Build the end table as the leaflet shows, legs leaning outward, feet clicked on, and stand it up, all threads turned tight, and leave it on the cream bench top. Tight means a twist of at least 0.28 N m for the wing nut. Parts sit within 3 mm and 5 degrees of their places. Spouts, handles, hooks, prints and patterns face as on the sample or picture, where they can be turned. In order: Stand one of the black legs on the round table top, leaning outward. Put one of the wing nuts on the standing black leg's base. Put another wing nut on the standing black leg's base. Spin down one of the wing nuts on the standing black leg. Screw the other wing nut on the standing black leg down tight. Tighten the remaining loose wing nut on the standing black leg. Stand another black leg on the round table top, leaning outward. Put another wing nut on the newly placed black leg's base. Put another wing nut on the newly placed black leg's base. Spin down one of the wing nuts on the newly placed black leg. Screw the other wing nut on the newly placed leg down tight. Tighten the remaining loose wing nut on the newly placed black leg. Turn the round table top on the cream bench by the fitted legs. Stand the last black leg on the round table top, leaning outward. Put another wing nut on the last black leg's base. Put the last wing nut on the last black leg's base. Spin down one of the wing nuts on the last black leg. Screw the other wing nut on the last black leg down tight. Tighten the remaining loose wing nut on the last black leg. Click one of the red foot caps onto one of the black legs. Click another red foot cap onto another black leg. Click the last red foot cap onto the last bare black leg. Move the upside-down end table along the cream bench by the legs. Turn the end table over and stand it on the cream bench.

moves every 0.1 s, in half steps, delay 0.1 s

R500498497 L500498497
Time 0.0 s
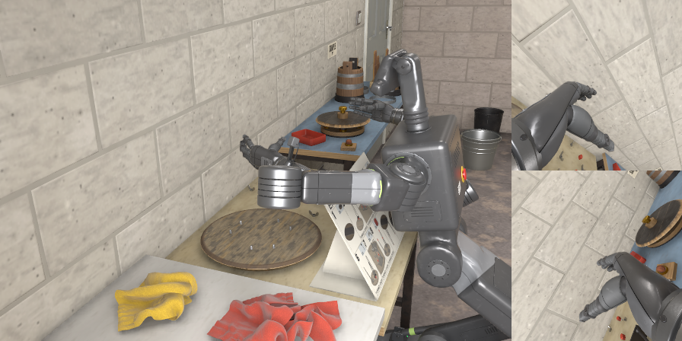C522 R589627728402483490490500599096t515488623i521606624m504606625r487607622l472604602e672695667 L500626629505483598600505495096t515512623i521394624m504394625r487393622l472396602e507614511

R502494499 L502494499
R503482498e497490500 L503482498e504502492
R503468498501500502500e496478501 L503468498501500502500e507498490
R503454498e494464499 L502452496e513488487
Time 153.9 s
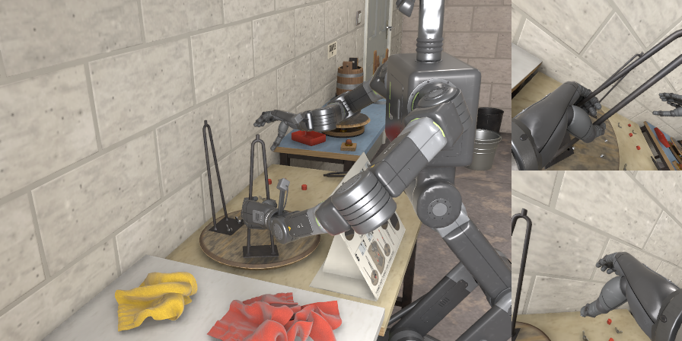C522 R502633661437574524452440564089t515495624i521599625m504598625r488599622l472599605e574623706 L496656583517518597599499483022t513478622i520437624m504444622r487432620l472414609e547609476

L504490499510502499500
L502490501510502499500
L502492501508500500500r500502500l500504501
L502494501506500500500
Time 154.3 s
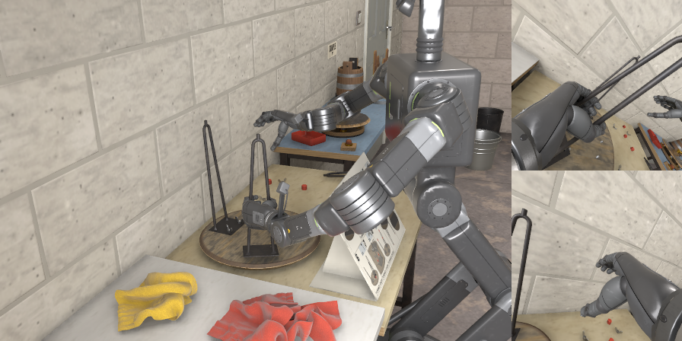C522 R502633661437574524452440564089t515495624i521599625m504598625r488599622l472599605e574623706 L497655583518511598598499482022t513477622i520437624m504444622r487435620l472415608e546609477

hold
L502496501t507466489r500502500l499504501
L502496501500500500500
hold
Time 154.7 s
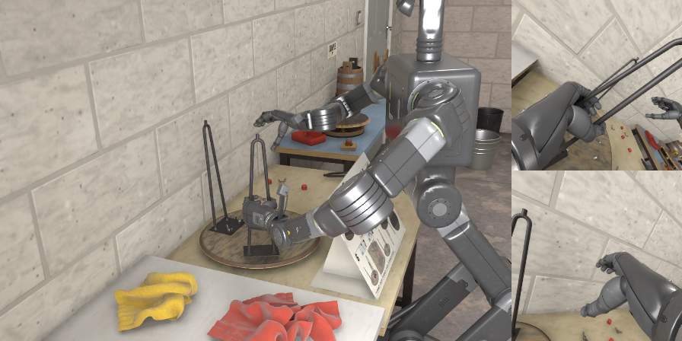C522 R502633661437574524452440564089t515495624i521599625m504598625r488599622l472599605e574623706 L497655583518509598598499482022t514477622i520437624m504444622r487436620l471415609e546610477

Li500517495r500502500
hold
hold
L502494499
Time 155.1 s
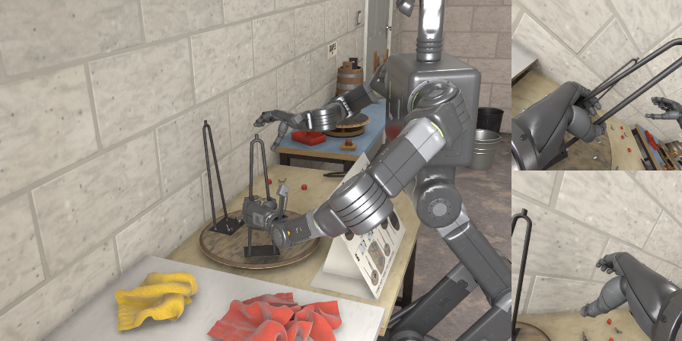C522 R502633661437574524452440564089t515495624i521599625m504598625r488599622l472599605e574623706 L497655583518509598598499482021t514478622i520438624m504444622r487437620l471415609e546610477

hold
Li501515496r500502500l501504500
hold
hold
L502494499502500501500r501503499l500505501
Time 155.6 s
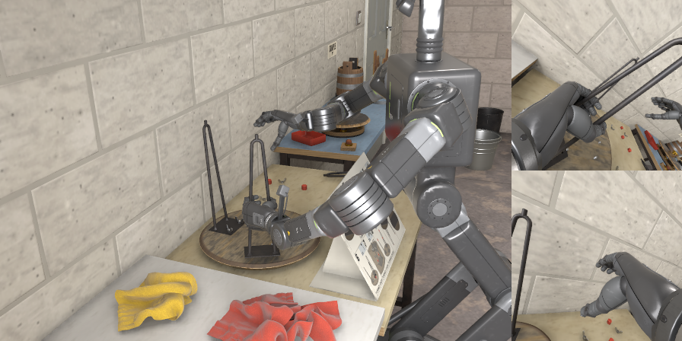C522 R502633661437574524452440564089t515495624i521599625m504598625r488599622l472599605e574623706 L497655583518509598598499482021t515478622i521438624m504444622r487438620l472417608e546610477

L502492499504502501500
L502492499507502502500
L502490501509502502500
L502492501509502502500
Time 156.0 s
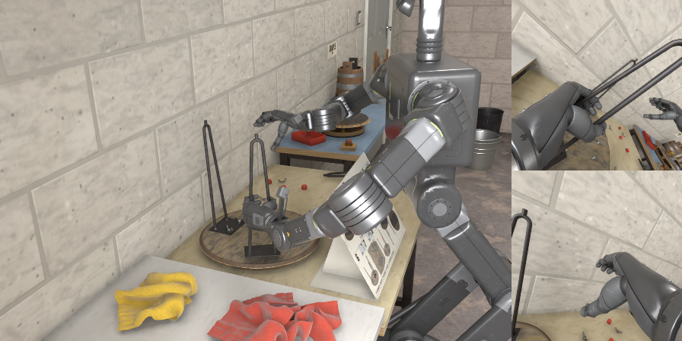C522 R502633661437574524452440564089t515495624i521599625m504598625r488599622l472599605e574623706 L497655583519505598598500481022t515478623i521438624m504444622r488440620l472418609e545611478

L502490501509502502500
L502492501509502502500
hold
L502498501504500501500
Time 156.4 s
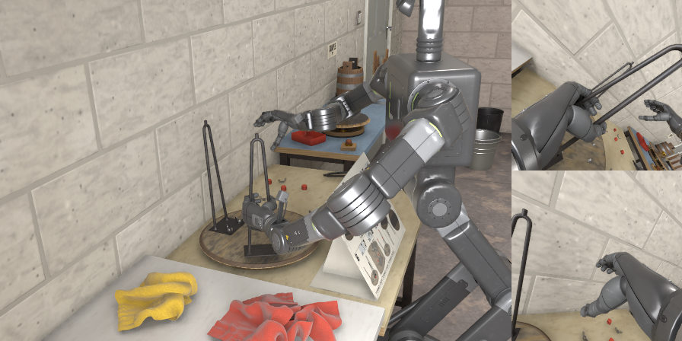C522 R502633661437574524452440564089t515495624i521599625m504598625r488599622l472599605e574623706 L497654583520499598598502480021t515477622i521437624m504444622r488440619l472418609e545612479

Lt504466490l501503500
hold
hold
Lt505465489l501504500
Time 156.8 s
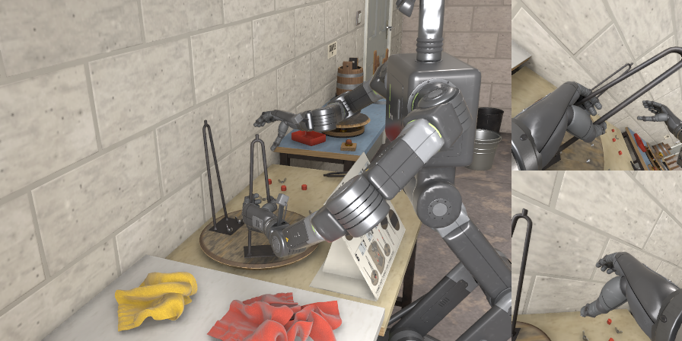C522 R502633661437574524452440564089t515495624i521599625m504598625r488599622l472599605e574623706 L497654583520498598598502480022t514478623i521437624m504444622r488440619l473418608e545612480

hold
hold
L500496500504502501500l500505501
L501500502515504502500
L501502502521504502500
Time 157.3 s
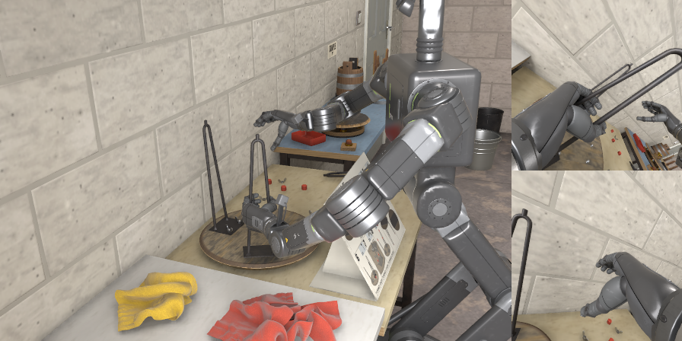C522 R502633661437574524452440564089t515495624i521599625m504598625r488599622l472599605e574623706 L497655583522492597598504479021t514478623i521437624m504444622r488440619l473421608e544613481

L503496503517502502500
L502488501
L502490501e495496504
L502496501
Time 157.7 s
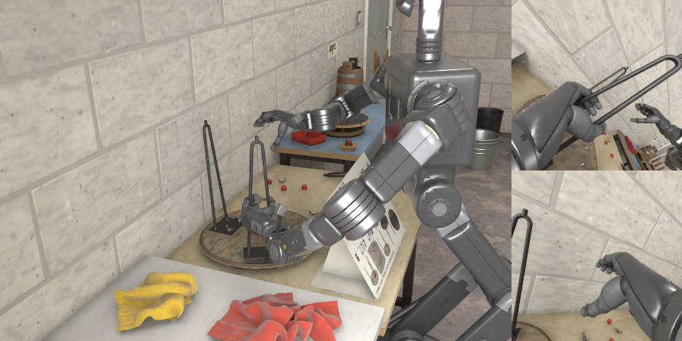C522 R502633661437574524452440564089t515495624i521599625m504598625r488599622l472599605e574623706 L497654583522487597597505478022t514478623i521437624m504444622r488440619l474421609e544616483

L503502503
L503506503t506465489r500502499
L503508503
L502506501
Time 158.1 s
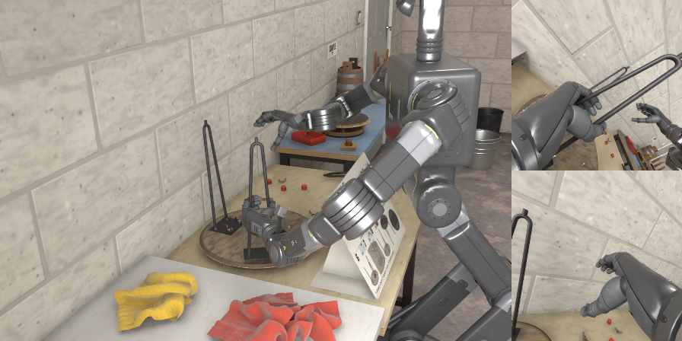C522 R502633661437574524452440564089t515495624i521599625m504598625r488599622l472599605e574623706 L497656583522487597597505478022t516478623i521437624m504444622r488441619l474421609e543616484

L504510501
L505514503
L502494501498500501500
L504492505
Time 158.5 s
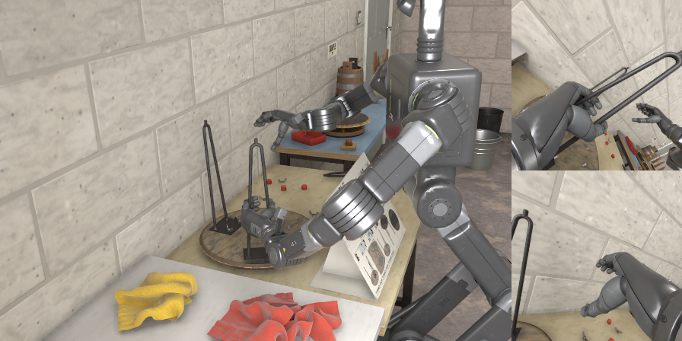C522 R502633661437574524452439564089t515495624i521599625m504598625r488599622l472599605e574623706 L496656583522488597597506478022t517477623i521437624m504444622r488442619l474422609e543617485

hold
L503496503502500499500
hold
hold
